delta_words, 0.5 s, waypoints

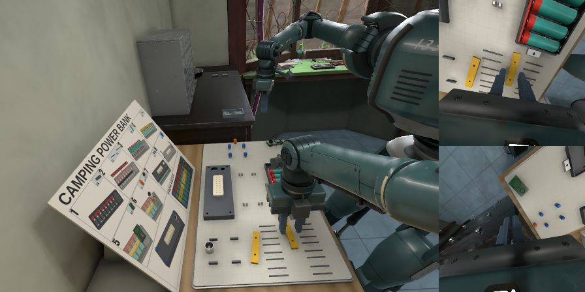R 153 361 857, 0 100 -1, -32 -1 -95, 6. L 142 463 381, 0 100 0, 100 0 7, 27. Base. Camera 499, -3 52 85, 100 5 0

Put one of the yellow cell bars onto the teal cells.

R right 0 tipaway 0 open 2 L right 1 down 14 away 1 B500500500
